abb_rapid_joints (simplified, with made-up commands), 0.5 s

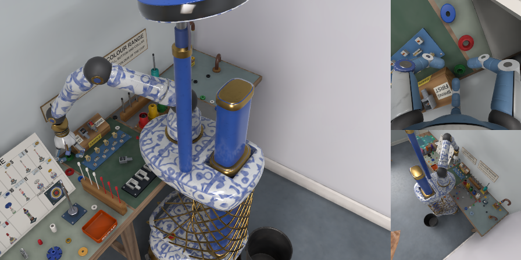R joints -46 52 -13 93 17 36 -3, 461 303 71, 0 0 -100, 89 46 0, 47, tips 0 -31 132, 27 16 133, -27 16 133. Torso joints 586. Base. Camera -625 876 1376, 40 -56 -72, -81 -58 0
MoveAbsJ [-46.0,52.5,-12.5,93.2,17.0,36.3,-3.1], v10, fine, tool0;
g_MoveTo 47.0;
Set_thumb [0.0,-31.5,132.4];
Set_index [27.3,15.7,132.9];
Set_middle [-27.2,15.8,132.8];
Set_torso [585.6];
Set_base [0.0,0.0,0.0];

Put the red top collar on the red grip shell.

MoveAbsJ [-48.9,58.0,-12.4,90.4,19.5,33.4,3.3], v100, fine, tool0;
Set_thumb [0.0,-31.4,132.4];
Set_index [27.5,15.7,132.8];
Set_middle [-27.3,15.8,132.7];
Set_base [-0.1,0.1,0.0];
